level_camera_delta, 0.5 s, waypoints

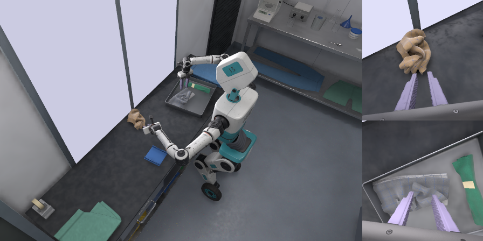R 109 1529 1599, -3 100 -8, 81 7 58, 46. L -181 1578 1187, -35 72 60, 86 0 51, 25. Base. Camera 1639, 4 78 62, 100 -6 0

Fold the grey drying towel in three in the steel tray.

R483519493505467502506 L500500500 B500500500
